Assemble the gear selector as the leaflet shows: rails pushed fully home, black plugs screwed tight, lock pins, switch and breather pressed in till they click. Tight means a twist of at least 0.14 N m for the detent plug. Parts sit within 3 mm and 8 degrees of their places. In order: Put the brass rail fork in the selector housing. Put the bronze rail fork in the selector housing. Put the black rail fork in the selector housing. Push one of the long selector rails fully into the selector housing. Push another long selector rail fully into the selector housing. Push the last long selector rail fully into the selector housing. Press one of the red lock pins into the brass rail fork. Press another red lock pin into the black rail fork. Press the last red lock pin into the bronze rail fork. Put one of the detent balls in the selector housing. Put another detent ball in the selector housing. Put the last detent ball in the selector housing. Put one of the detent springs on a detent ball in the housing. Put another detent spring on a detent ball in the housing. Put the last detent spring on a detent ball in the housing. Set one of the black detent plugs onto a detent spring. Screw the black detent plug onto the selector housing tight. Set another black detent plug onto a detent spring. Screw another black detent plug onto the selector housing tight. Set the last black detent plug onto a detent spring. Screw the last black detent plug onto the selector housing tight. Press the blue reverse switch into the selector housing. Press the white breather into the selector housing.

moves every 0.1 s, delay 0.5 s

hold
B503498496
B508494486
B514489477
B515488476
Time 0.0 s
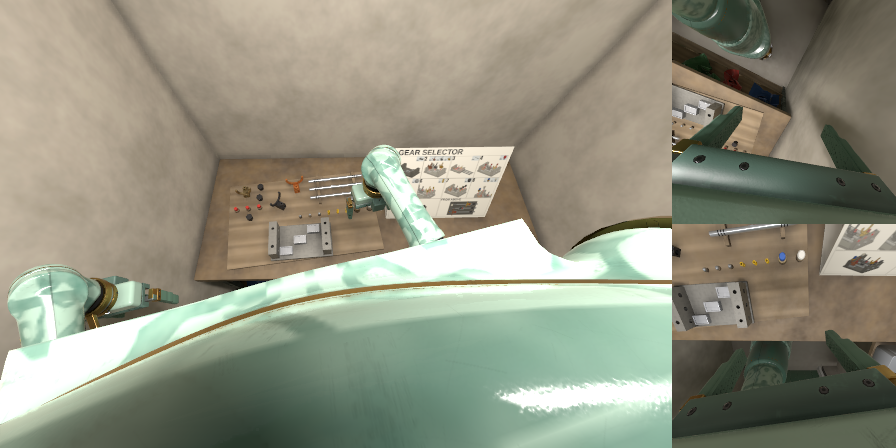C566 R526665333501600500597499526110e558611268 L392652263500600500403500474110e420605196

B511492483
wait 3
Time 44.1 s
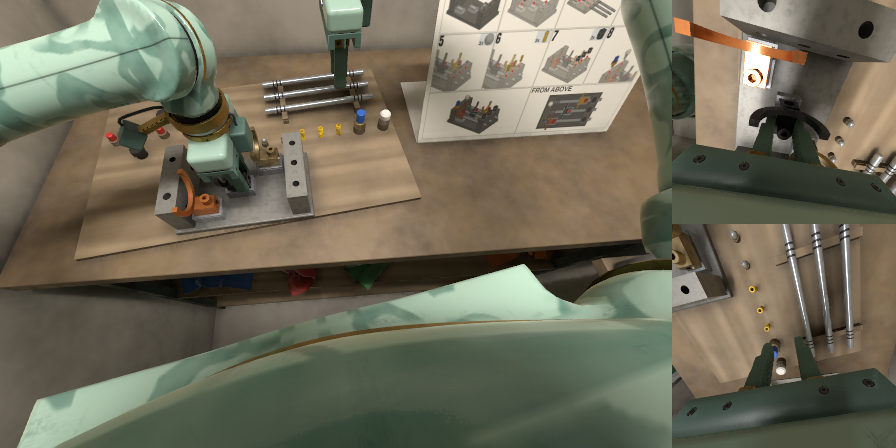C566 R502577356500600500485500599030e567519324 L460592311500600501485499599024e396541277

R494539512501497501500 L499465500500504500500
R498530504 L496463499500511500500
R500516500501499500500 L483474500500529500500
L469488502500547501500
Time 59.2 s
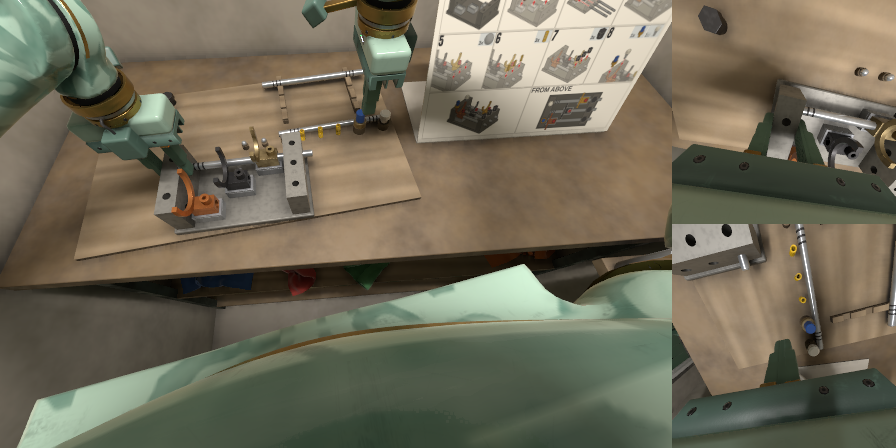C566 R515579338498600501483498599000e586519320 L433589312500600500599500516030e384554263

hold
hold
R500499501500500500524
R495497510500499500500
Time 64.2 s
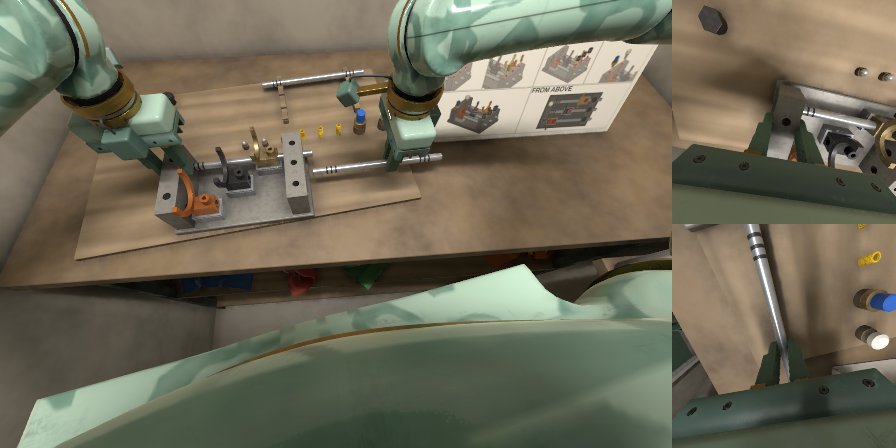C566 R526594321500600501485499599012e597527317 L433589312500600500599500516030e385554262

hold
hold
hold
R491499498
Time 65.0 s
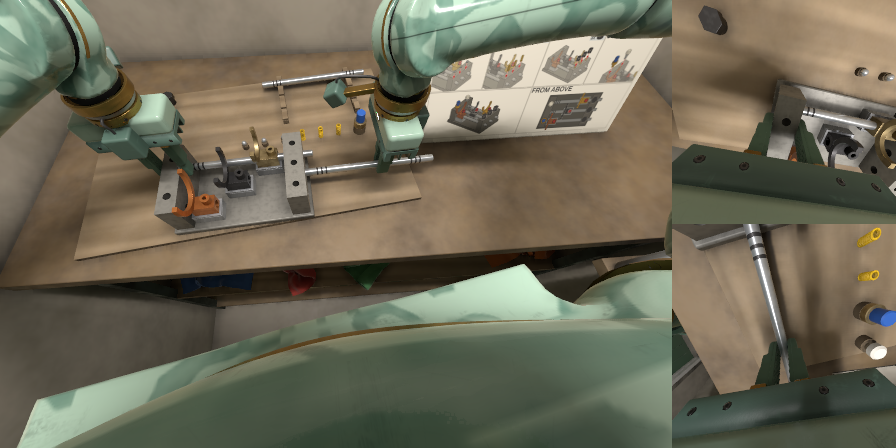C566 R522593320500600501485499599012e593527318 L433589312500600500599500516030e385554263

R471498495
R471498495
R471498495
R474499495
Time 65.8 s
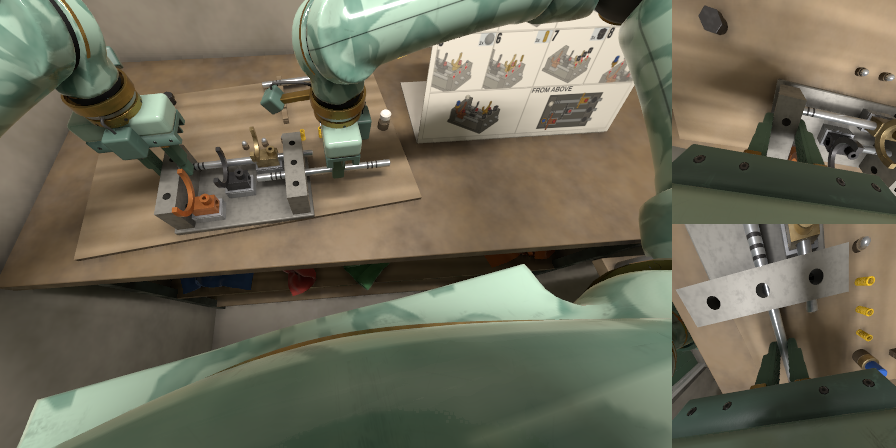C566 R500593317500600501485499599012e573525324 L433589312500600500599500516030e385554263

hold
R500499499500500500510
hold
hold
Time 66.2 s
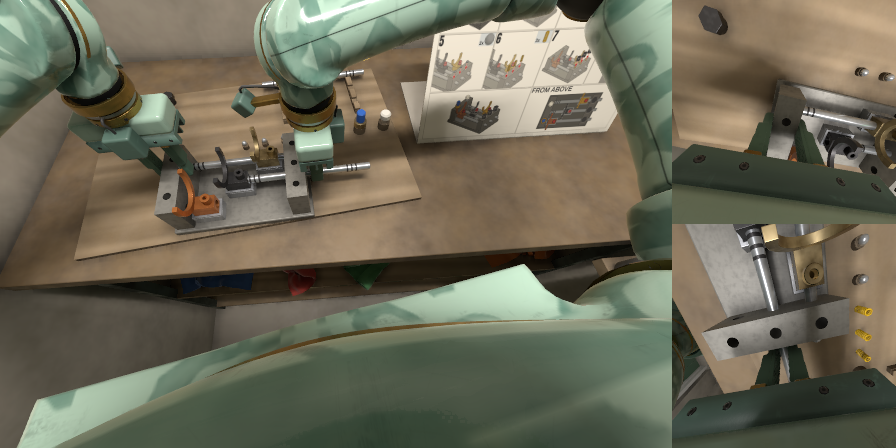C566 R493593316500600501485499599012e563525325 L433589312500600500599500516030e385554263

hold
R507500500
R518501502
R530502504500500501500
R541502506
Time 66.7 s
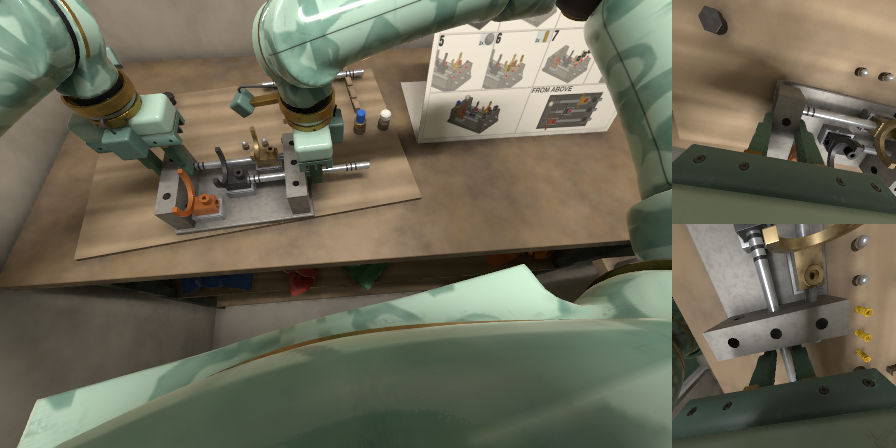C566 R493593316500600501485499599022e563525325 L433589312500600500599500516030e385554263

R543502506
R535502504
R523501502
R510500501
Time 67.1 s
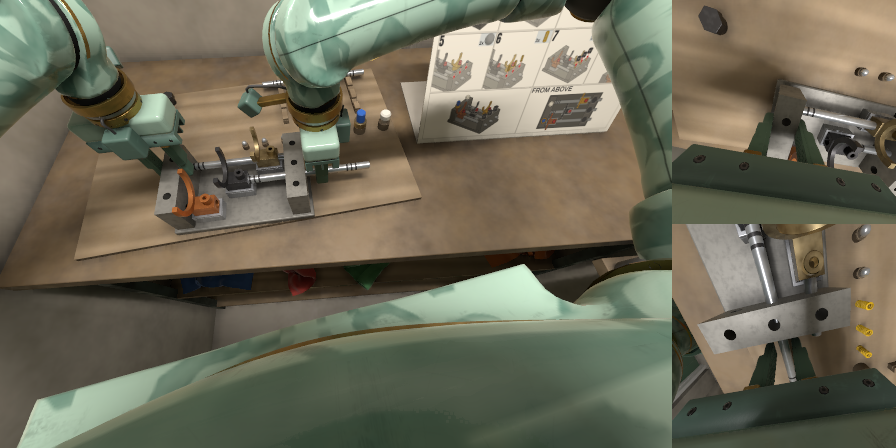C566 R496593316500600501485499599022e567525325 L433589312500600500599500516030e385554263

hold
hold
hold
R500499499500500500478
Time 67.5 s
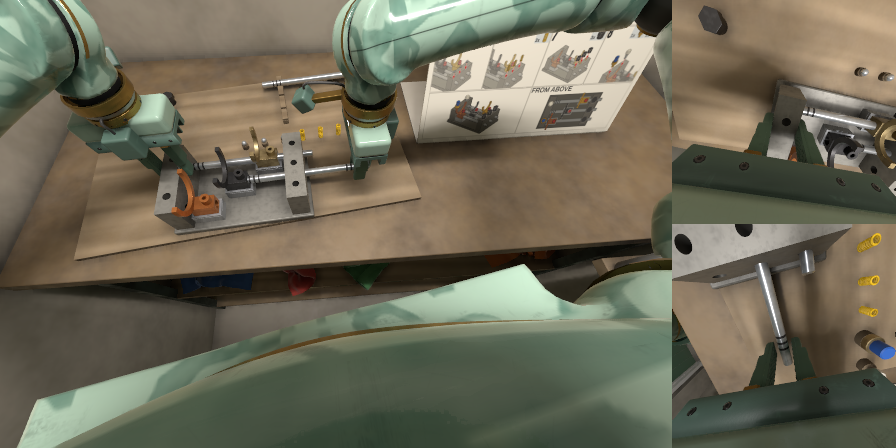C566 R513595319499600501485499599022e584527322 L433589312500600500599500516030e384554262

hold
hold
hold
R494499498
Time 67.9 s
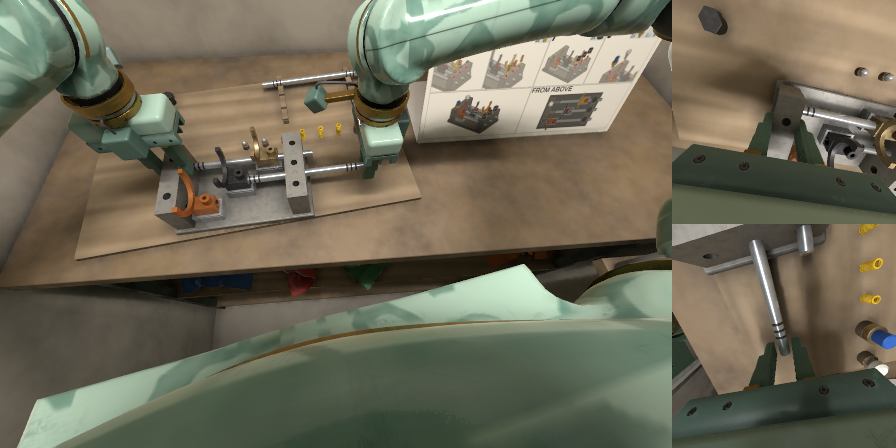C566 R515595319499600501485499599022e587527321 L433589312500600500599500516030e385554263

R482499497
R471499495
R465499494
R465499494
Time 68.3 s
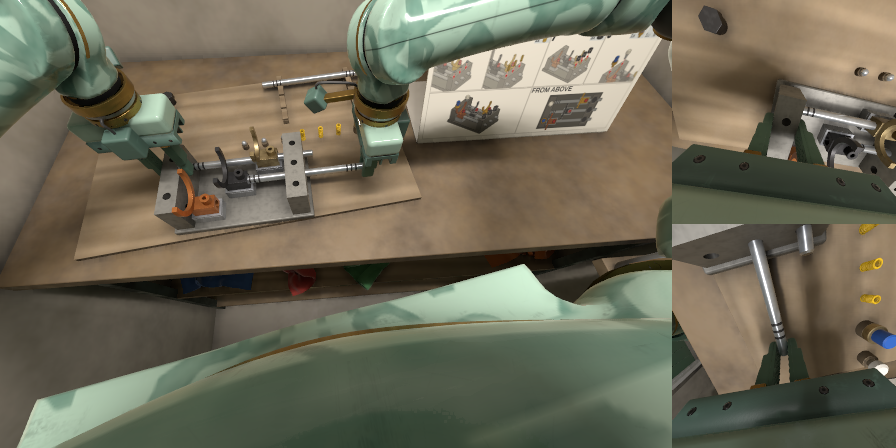C566 R515595319499600501485499599012e587527321 L433589312500600500599500516030e385554262

R467499494
R472499495
R478499496
R486499497
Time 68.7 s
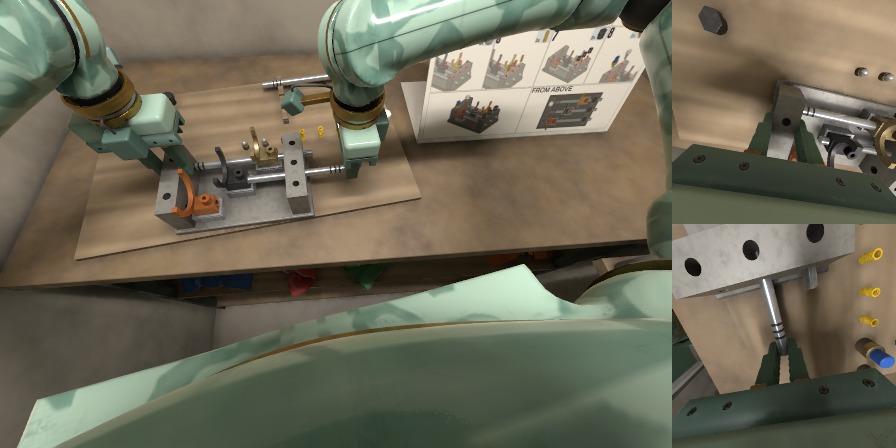C566 R506595318500600501485499599012e579526323 L433589312500600500599500516030e385554263

hold
hold
R498499499500500501520
hold
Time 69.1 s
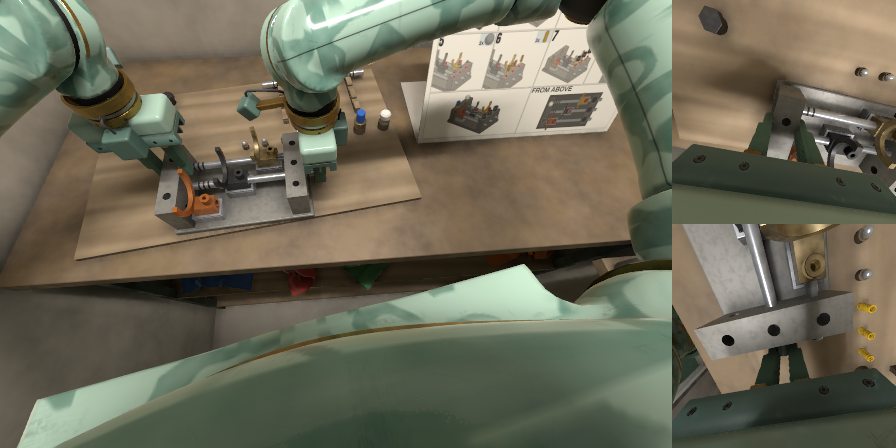C566 R493595316500600501485499599012e564526325 L433589312500600500599500516030e385554263

hold
hold
R499497499
R499487499
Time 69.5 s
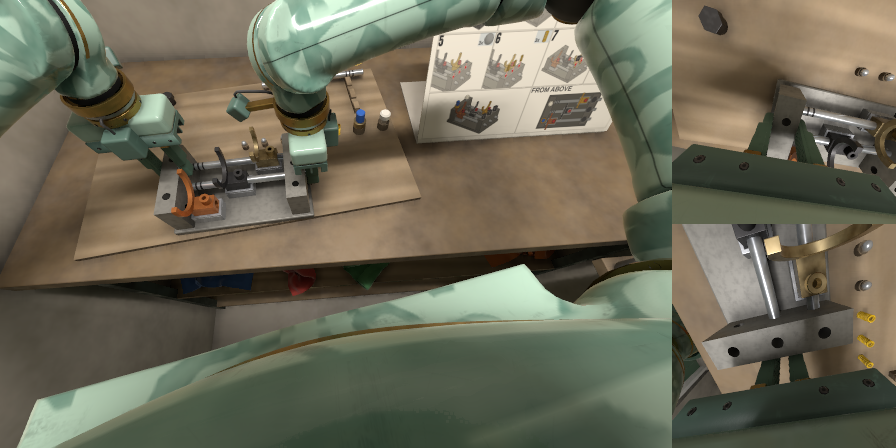C566 R491595316500600501485499599012e561526325 L433589312500600500599500516030e384554262

R499474499
R500463500
R501461505
R502474527502500500500
R503490550503499501500
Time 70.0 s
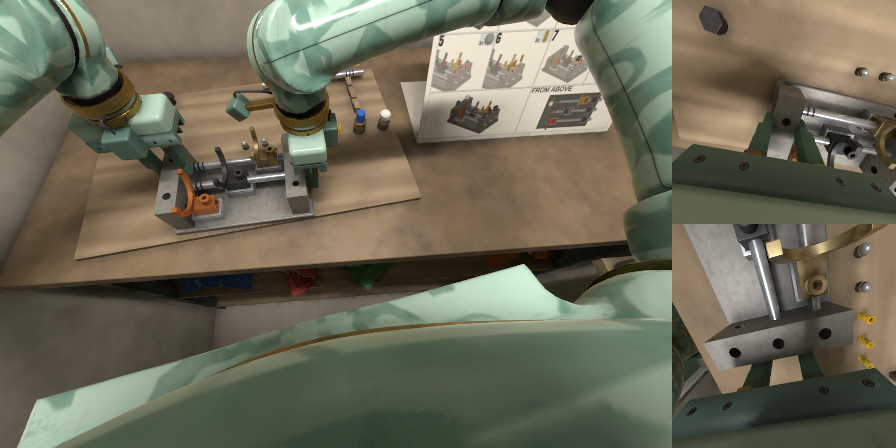C566 R490594315500600501485499599032e561526325 L433589312500600500599500516030e385554262

R503498561504499501500
R503500564505499501500
R503500565505499501500
R504501565505498501500
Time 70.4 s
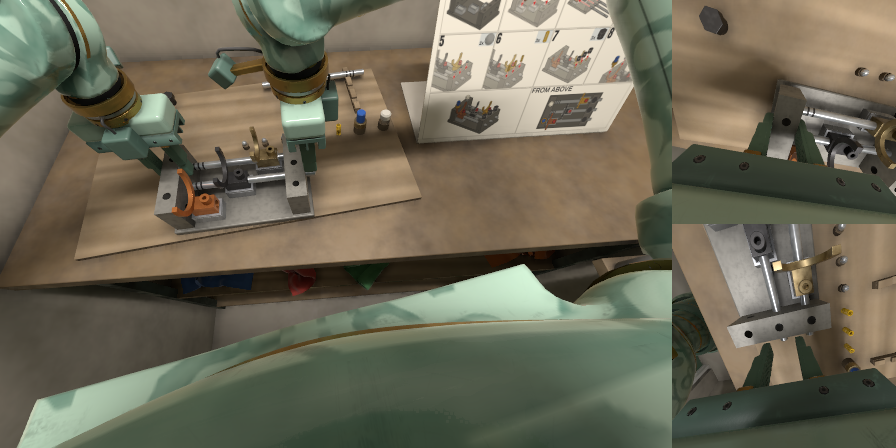C566 R490581316499600501485499599032e562516324 L433589312500600500599500516030e385554263

R503504564505498501500
R503508564506499501500
R503517561506499501500
R503525553506499500500
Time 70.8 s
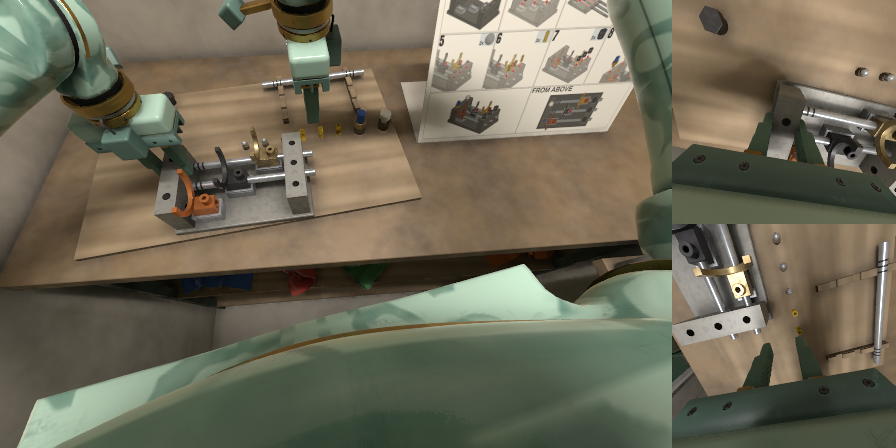C566 R491578341498600506484494599032e563520324 L433589312500600500599500516030e385554263

R502529535505499500500
R501527517504499500500
R501516507
hold
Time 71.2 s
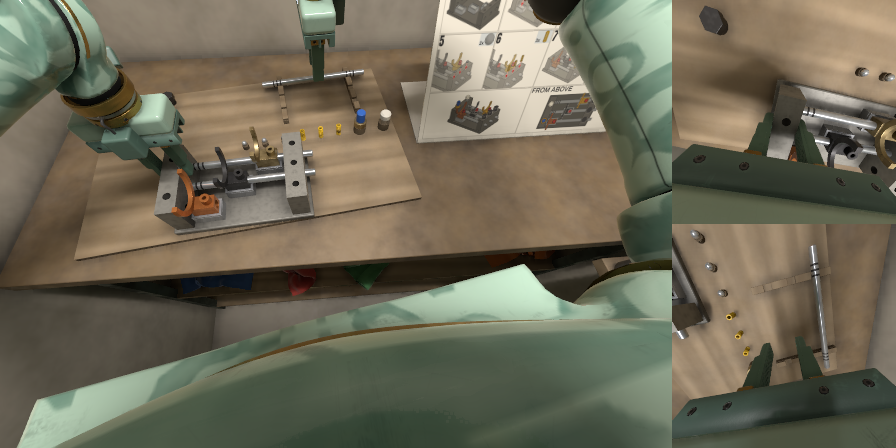C566 R492580369496599511482488598032e556527325 L433589312500600500599500516030e385554263

R501500500
hold
R500501500
R499507501501500501500
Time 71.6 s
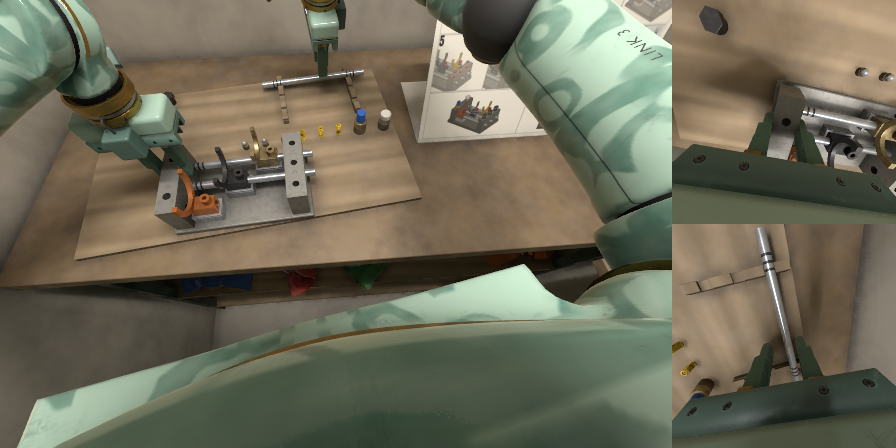C566 R493591385496599516480483597032e545535324 L433589312500600500599500516030e385554263

R499513502
R500516503
R500515503
R500508501
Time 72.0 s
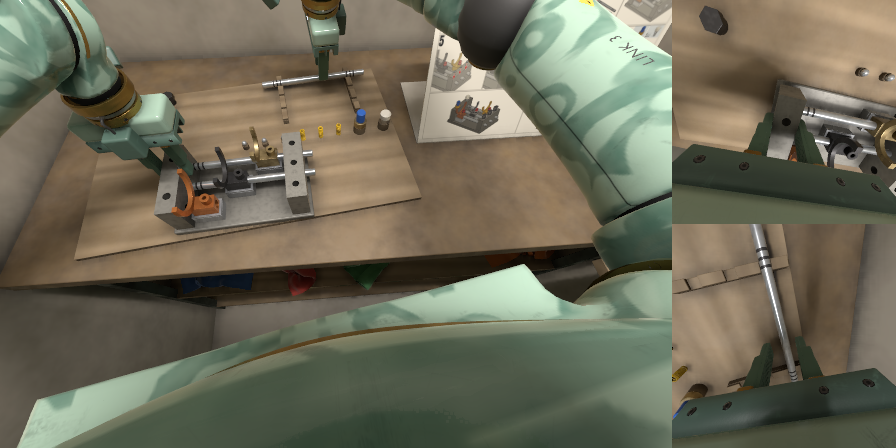C566 R493593386496598517480482596032e545536324 L433589312500600500599500516030e385554263

hold
hold
hold
R501500500500500500468
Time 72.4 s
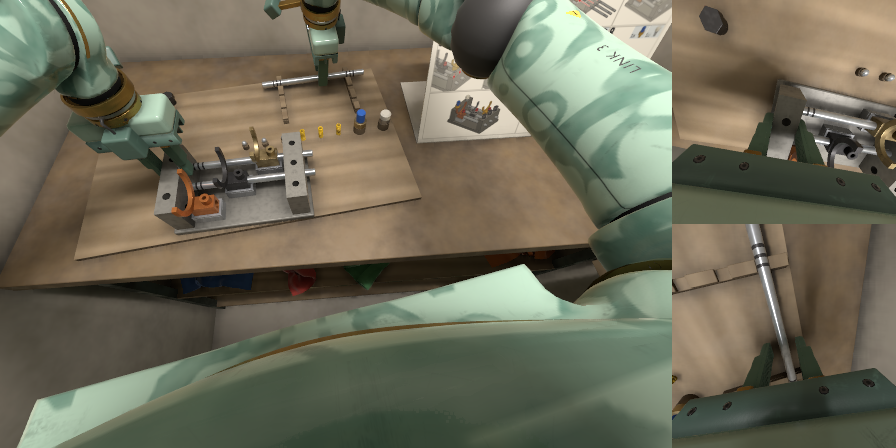C566 R493598387495598518480481596032e544539324 L433589312500600500599500516030e385554263

hold
hold
hold
R500493499
R500482499
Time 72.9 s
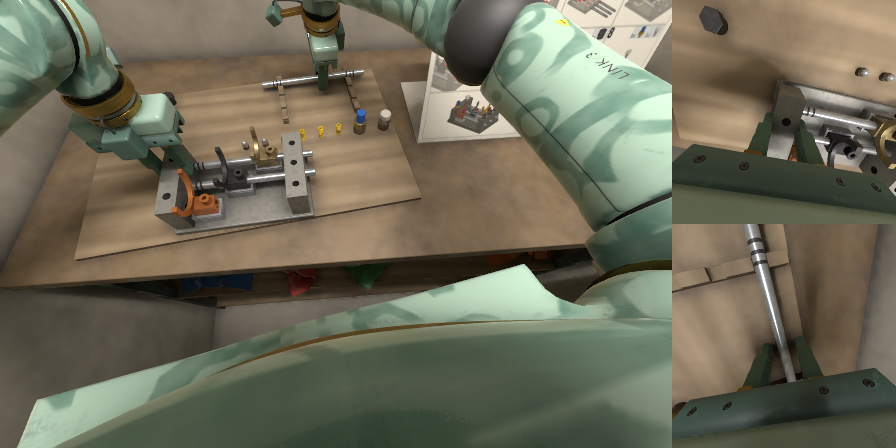C566 R493600388495598518480481596032e543541323 L433589312500600500599500516030e385554263

R503469492500501500500e514480504
R509460479498501500500e531474506
R516462465497501500500e544475506
R521473453496501500500e551479502
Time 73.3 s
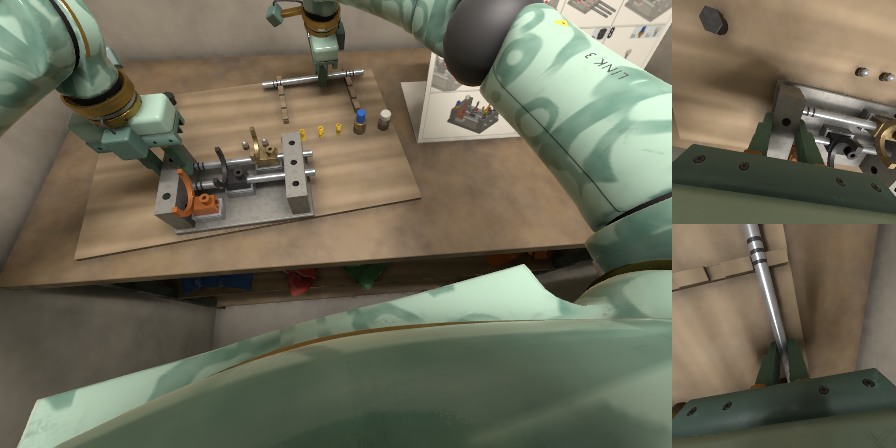C566 R493601388495598518480481596012e543541323 L433589312500600500599500516030e385554263

R524484445495501499500e550483498
R526490442495501499500e546486495
R526495442495501499500e543488492
R525497441495501500500e539489490
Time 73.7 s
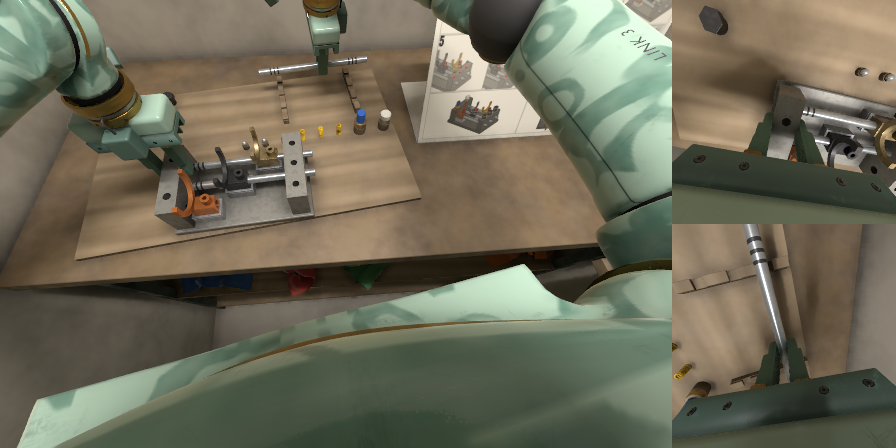C566 R494589384496598518481482596012e550533325 L433589312500600500599500516030e385554263

R525499441495501499500
R526499441496501499500
R526500441496501499500
R525501441495501499500
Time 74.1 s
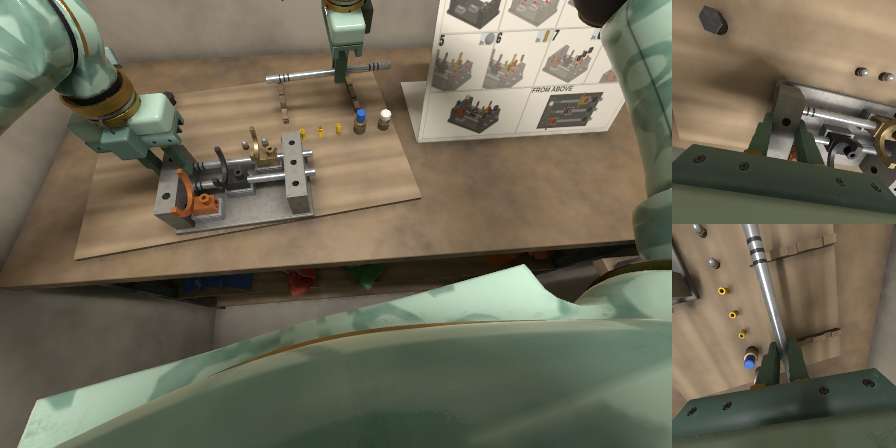C566 R504581361497599513482486597012e572525324 L433588312500600500599500516030e385554262

R523509446495501499500
R519523455495501500500
R513530470
R506530486
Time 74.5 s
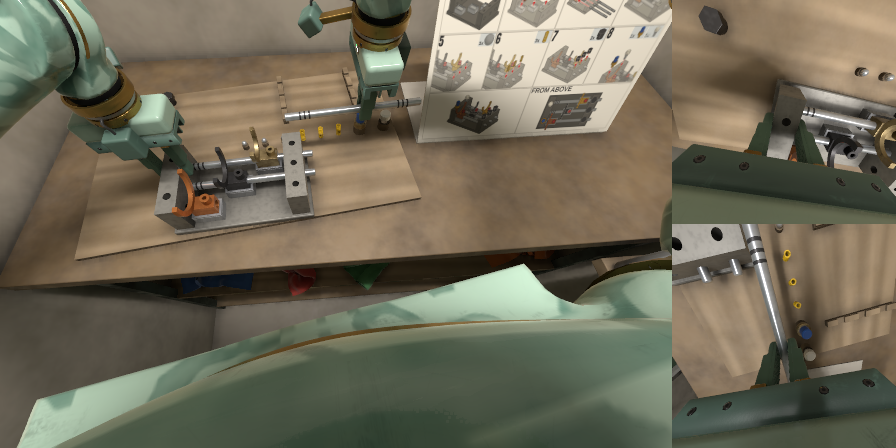C566 R515581337497600508484491598012e588522320 L433589312500600500599500516030e385554262

R501521495499500500500
R500508498
hold
hold
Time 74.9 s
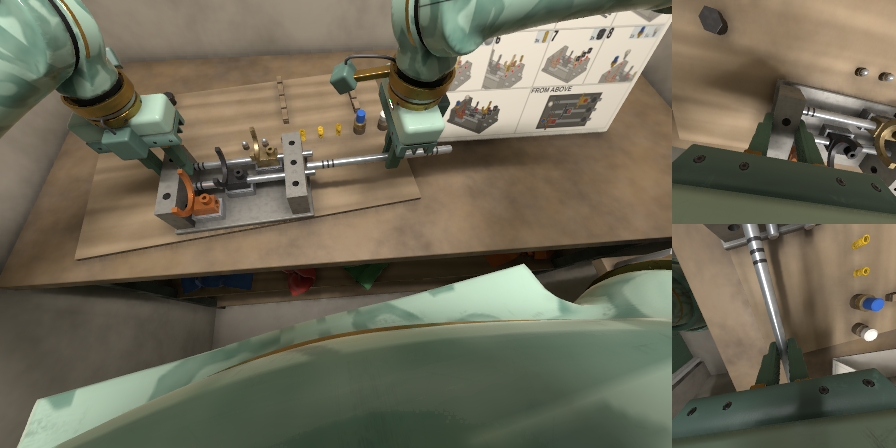C566 R525586314498600503485497599012e597523316 L433589312500600500599500516030e385554263

R497498499
R494497499500500500500
R493497499
R494498499
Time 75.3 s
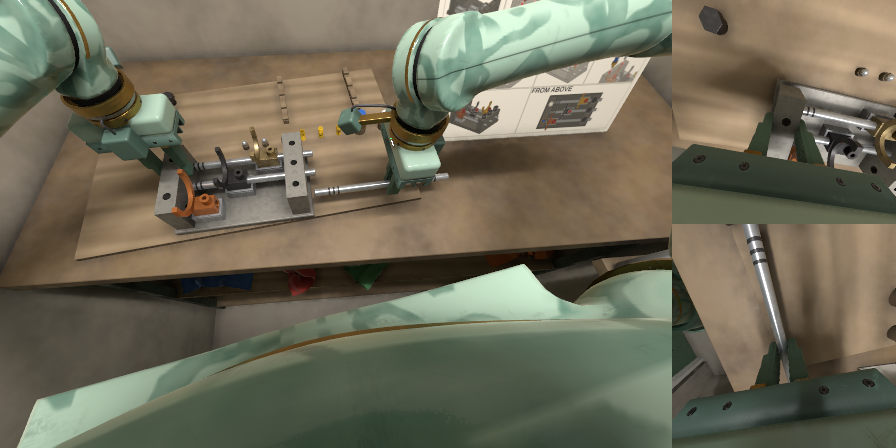C566 R526596310499600501485499599012e598529316 L433589312500600500599500516030e385554262

R496499499
R497499499
hold
R499499499
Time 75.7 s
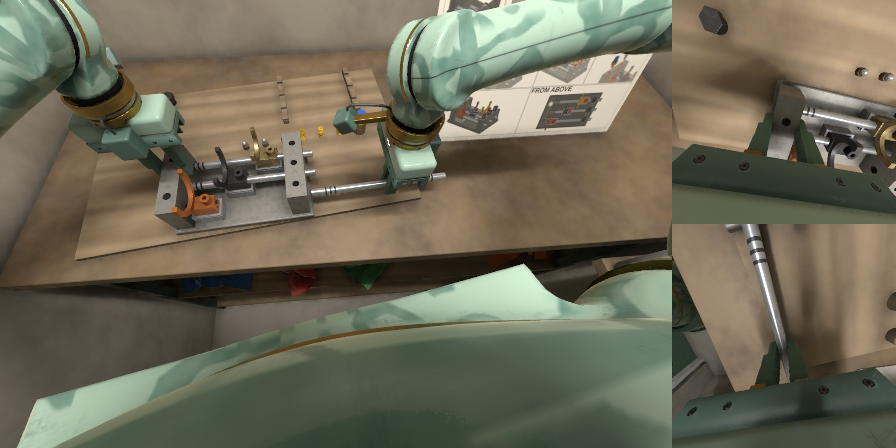C566 R524595310499600501485499599012e597528317 L433589312500600500599500516030e385554262

hold
hold
R491499498
R480499496
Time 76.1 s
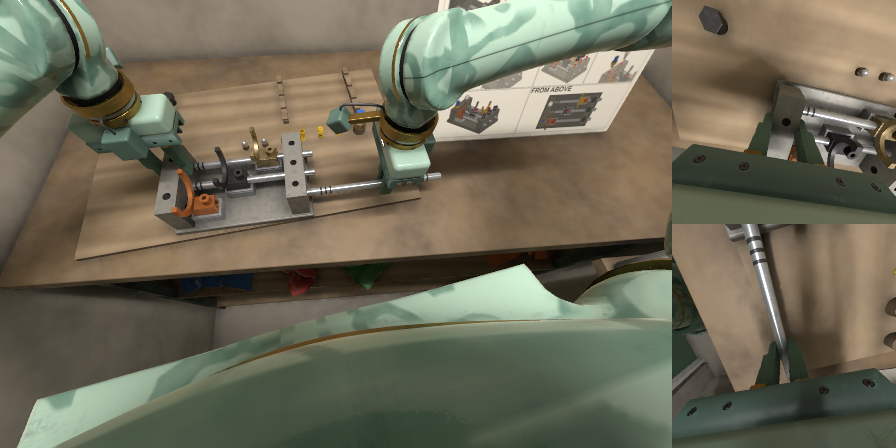C566 R523595310499600501485499599012e594528318 L433589312500600500599500516030e385554262

R474499496
R473498496
R472498495
R471498495
R471499495
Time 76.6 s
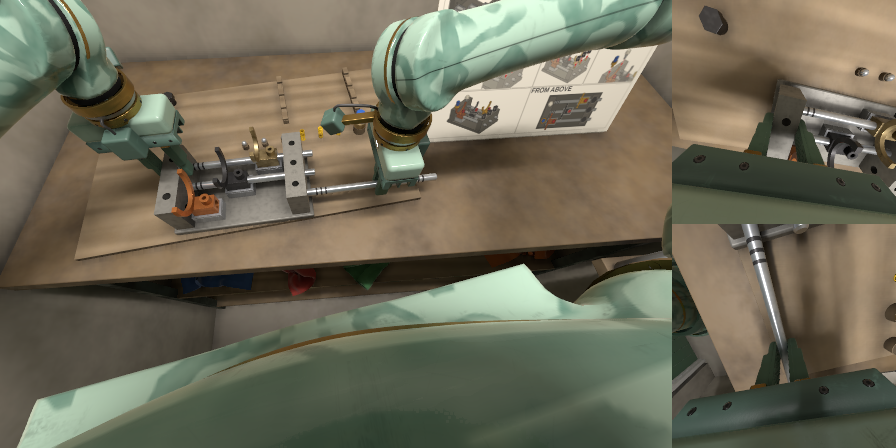C566 R520595310499600501485499599012e592528319 L433589312500600500599500516030e385554262

R472499495
R474499496
R478499496
R487499498
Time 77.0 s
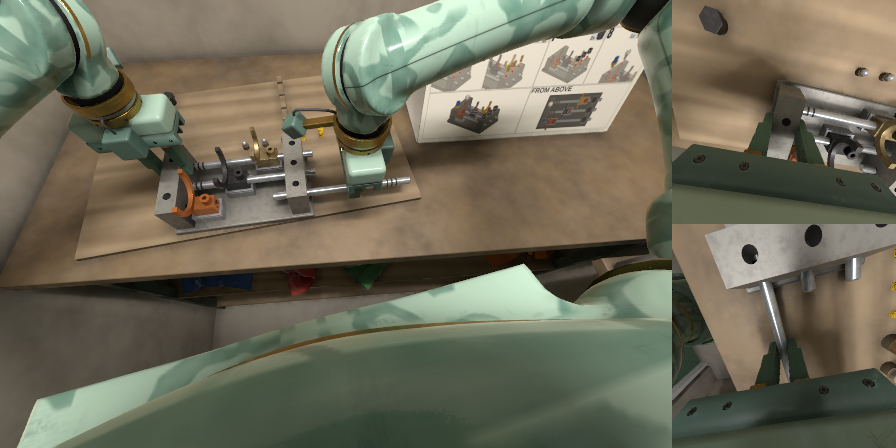C566 R507595308499600501485499599012e579526323 L433589312500600500599500516030e385554263

hold
hold
hold
R501500500500500500510
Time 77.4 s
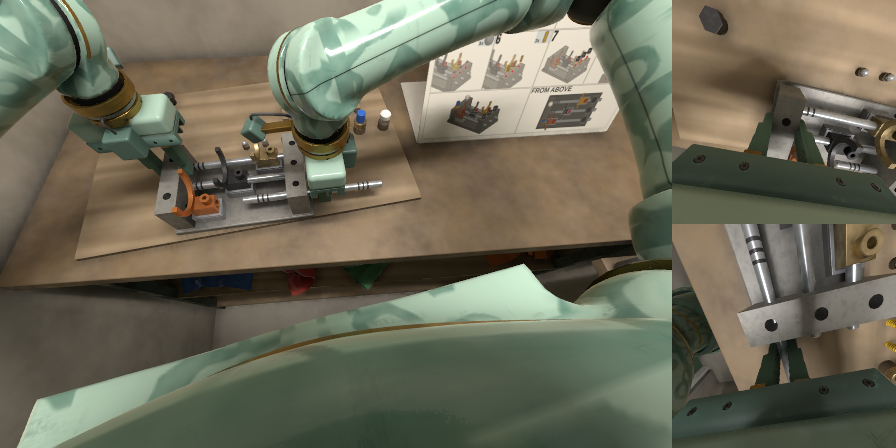C566 R495595306499600501485499599012e565526325 L433589312500600500599500516030e385554263

hold
hold
hold
R507499500
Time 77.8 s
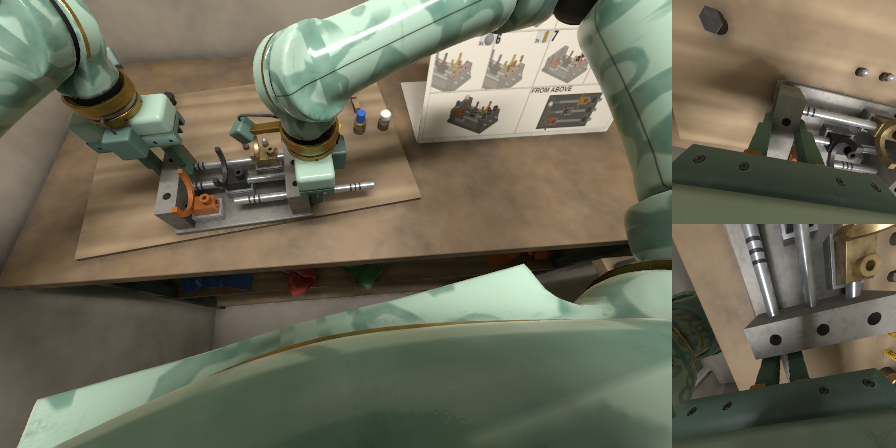C566 R493595306498600501485499599012e562526325 L433589312500600500599500516030e385554263

R518499502
R532499504
R543499505500500499500
R544500506
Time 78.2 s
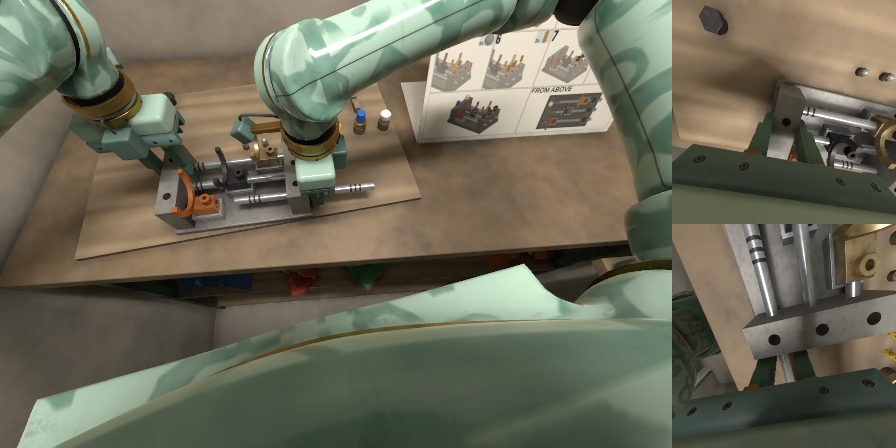C566 R493595306498600500485499599022e562526325 L433589312500600500599500516030e385554263

R537500505
R524500502
R510499500
hold
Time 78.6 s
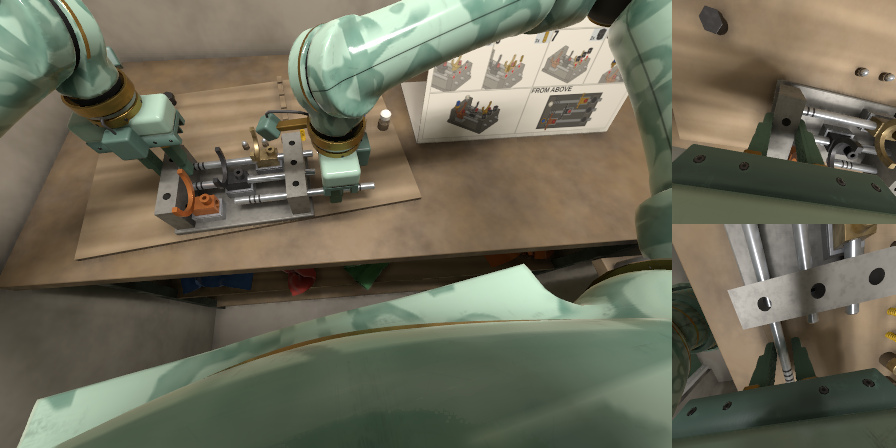C566 R503595307498600501485499599022e570526325 L433589312500600500599500516030e385554263

hold
hold
R500500500500500500478
hold
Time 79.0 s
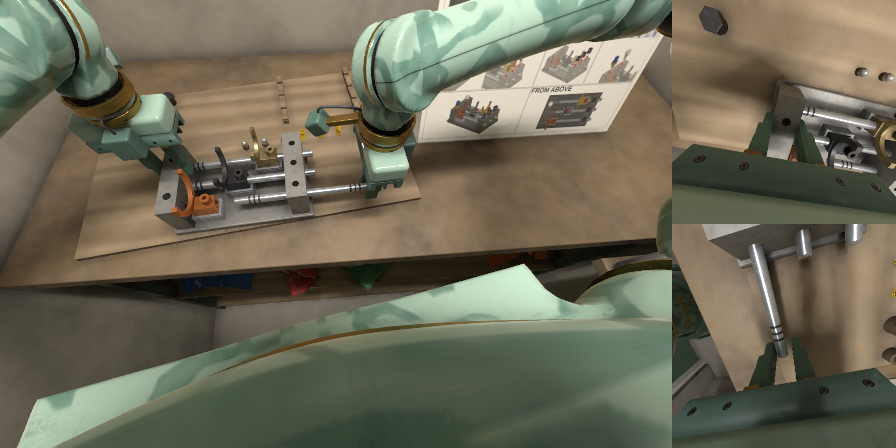C566 R517595309499600501485499599022e587526321 L433589312500600500599500516030e385554262

hold
hold
R494499498
R483499497
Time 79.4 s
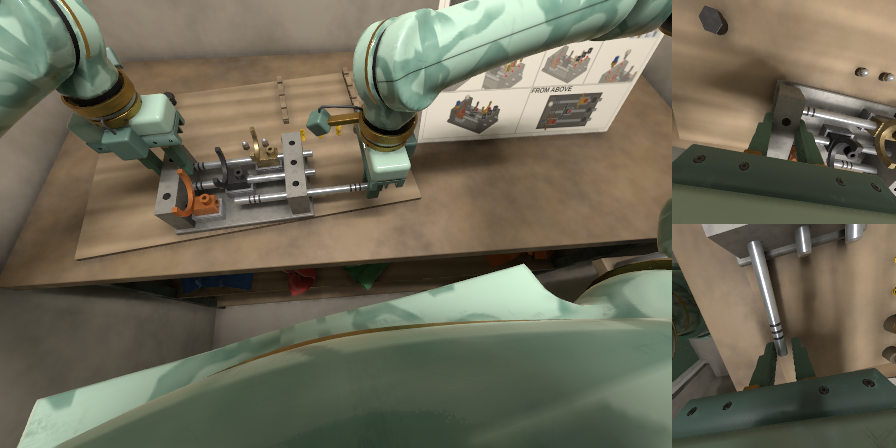C566 R517595309499600500485499599017e587526321 L433589312500600500599500516030e385554263

R472500495
R465500494
R465499494e463502507
R467499495e468504505
R473500495
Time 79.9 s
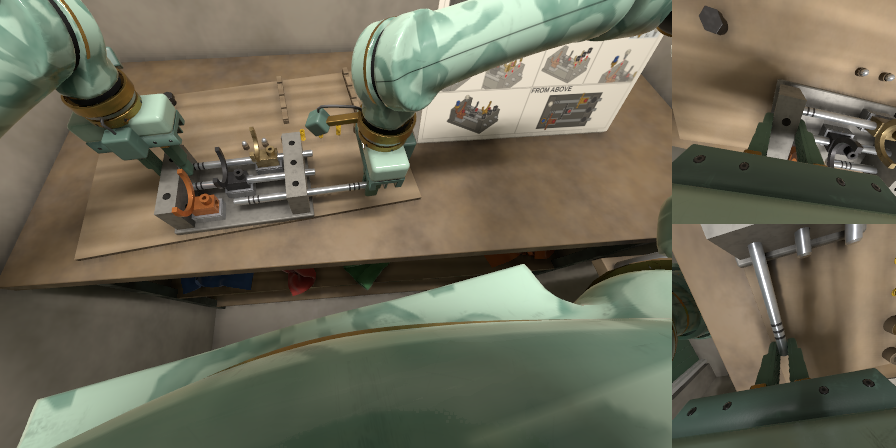C566 R516595309499600500485500599012e586526321 L433589312500600500599500516030e385554262

R479500496
R486500498
hold
hold
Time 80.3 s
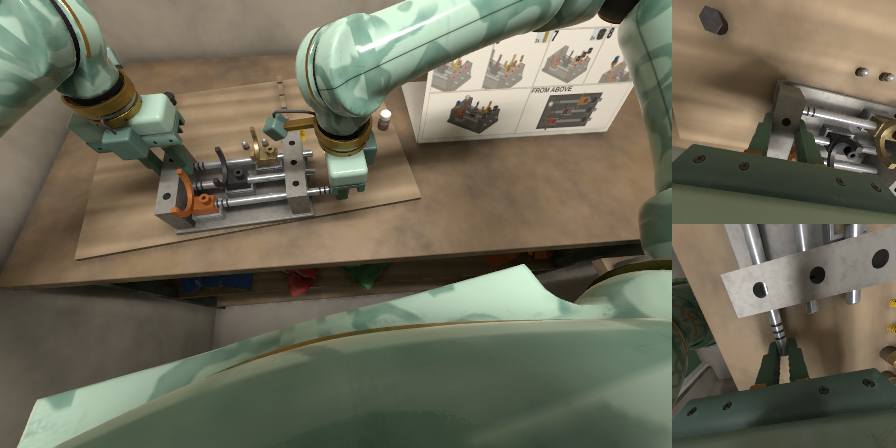C566 R502595307500600501485499599012e570525325 L433589312500600500599500516030e385554263

R499500499500500501518 L501499499500500500510
L501499499500500500509
hold
L500500500
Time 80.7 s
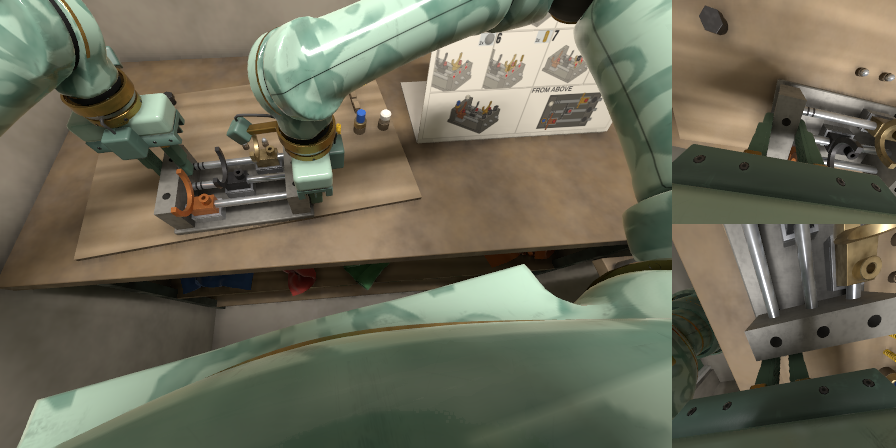C566 R492595306500600500485500599012e560525325 L433589312500600500599500516030e385554263

R500497500 L500498500
R500488500 L500486500500498500500
R501477500 L497475503500493500500
R504468501 L486478520500474500500
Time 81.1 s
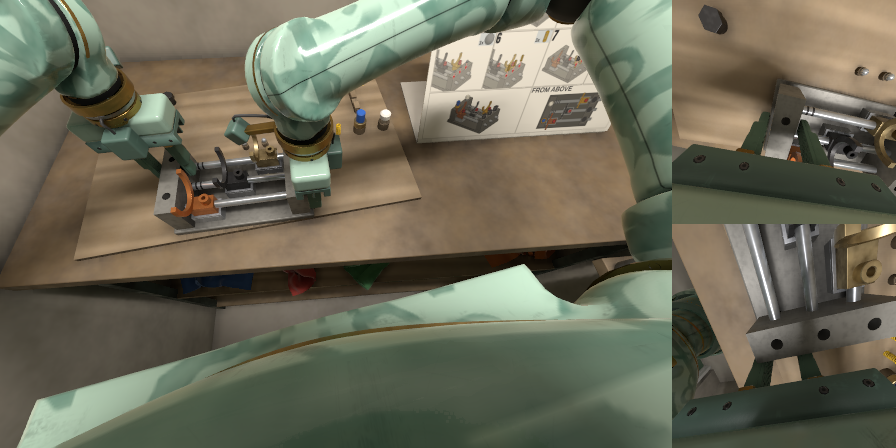C566 R492595305500600500485500599030e560526325 L433588312500600500599500516039e385554263

R512465504 L474487537500454500500
R529475512 L467495547500445500500
R546487518 L466501550501443500500e513492516
R555492522 L467510549501441501500e518499518
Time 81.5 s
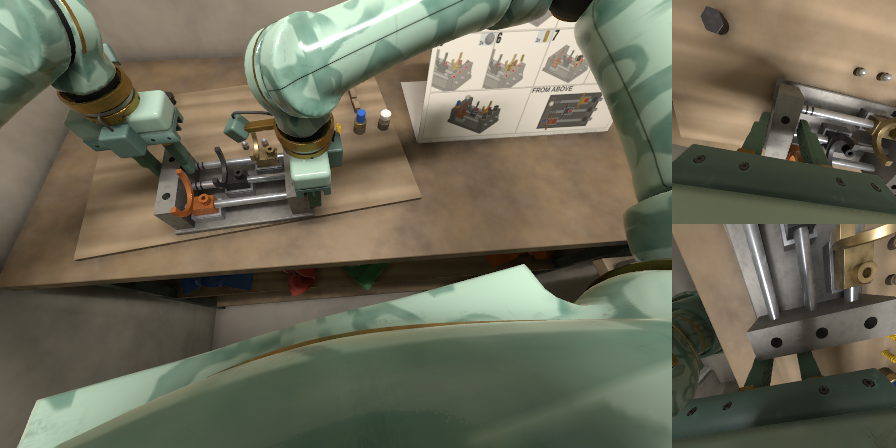C566 R492593305499600500485500599030e560524325 L433586312500600500599500517039e384552263

R556493523 L470519543501443501500
R555493522 L479526528501454501500
R553494521 L489527514501467501500
R544495516 L496517505501483501500
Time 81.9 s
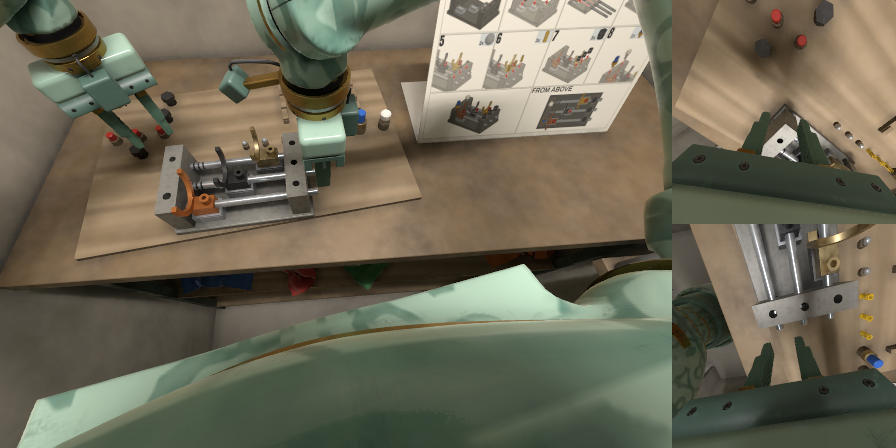C566 R498580308499600501485499599030e569516323 L423580326500600499573500569039e386542267

R531497511
R516499506 L499501499501499500500
hold
L500500500500500500500
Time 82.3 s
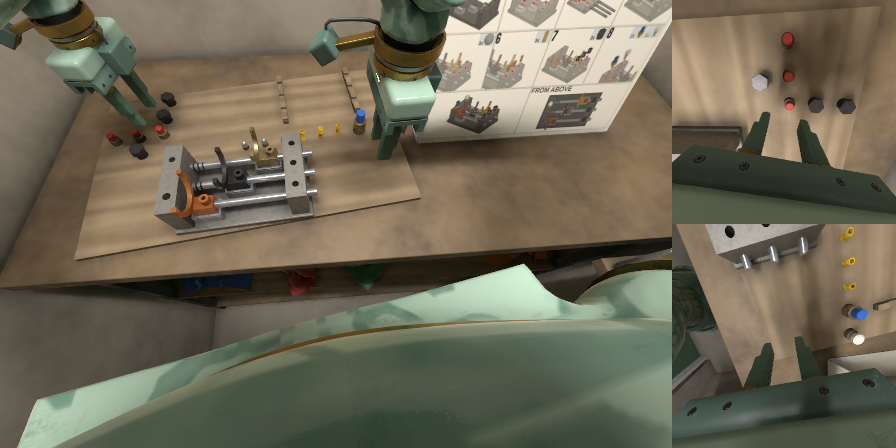C566 R522577318498600500485499599030e595518316 L410587344500600499500501600039e393543275

R500499499
hold
L500500499500500500489
L500505499
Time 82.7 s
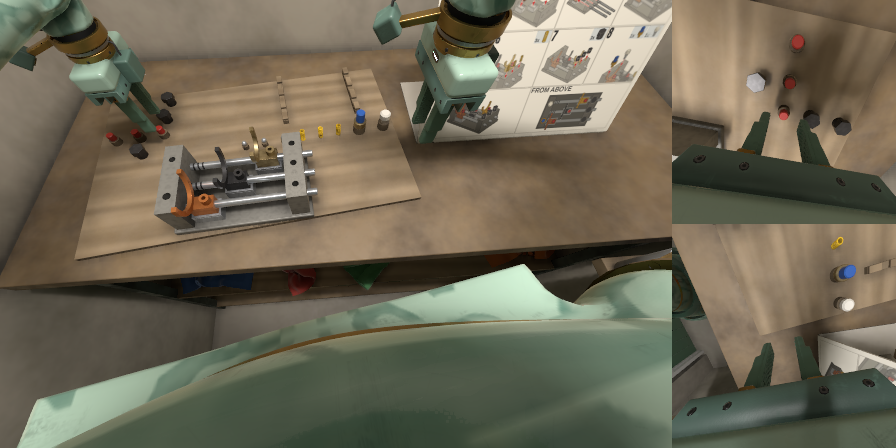C566 R536575324499600500485500599030e607520309 L409592345500600500484500599039e394545275

L501511499
L501513499
L501512499
L501507500
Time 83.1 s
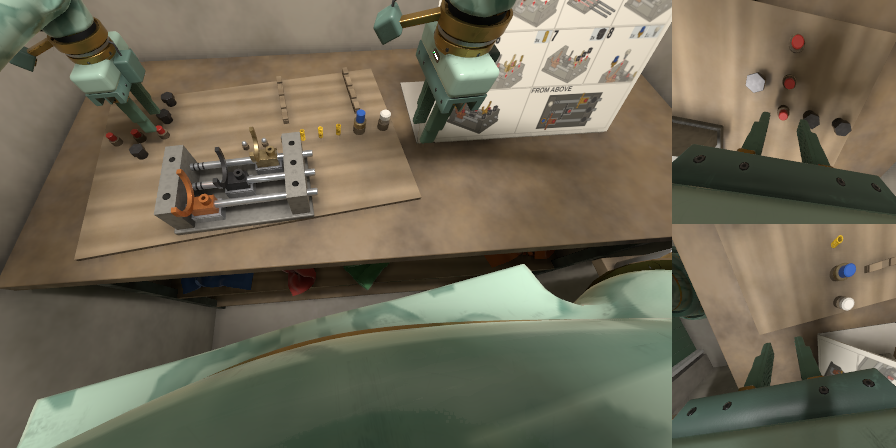C566 R536575324499600500485500599030e607520309 L409592345500600500484500599039e394545275

L500502500
hold
hold
L500500499501501500472
